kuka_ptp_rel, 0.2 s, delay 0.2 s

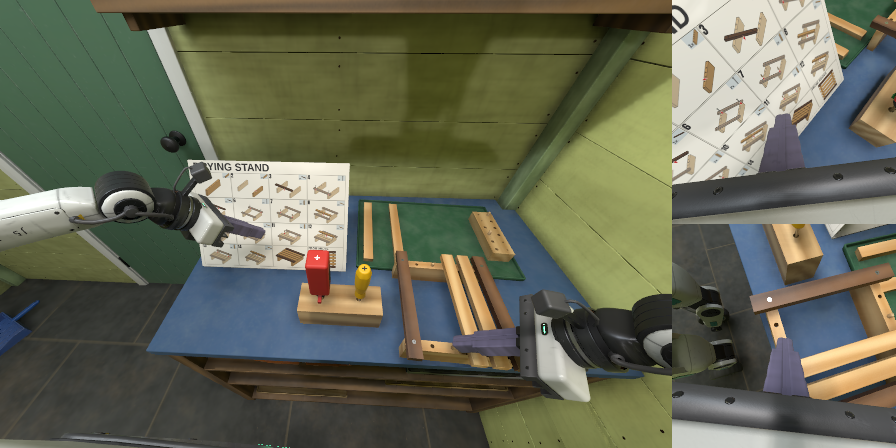R joints 76 89 -99 140 -100 48 -16, 312 -220 895, 20 43 -88, 91 -42 0, 0. L joints 83 73 -94 117 -100 43 5, 510 232 952, 48 -41 -77, -65 -76 0, 0. Torso joints 386. Base. Head 5 45. Camera 151 7 1357, 71 6 -71, 9 -100 0

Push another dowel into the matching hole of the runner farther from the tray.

R: PTP_REL {A1 -0.89, A2 -0.40, A3 -0.60, A4 -0.47, A5 -1.17, A6 -0.98, A7 0.14}
R: GRIP(0.2)
L: PTP_REL {A1 -0.01, A2 -0.07, A3 0.00, A4 -0.09, A5 0.03, A6 0.01, A7 -0.03}
L: GRIP(0.1)
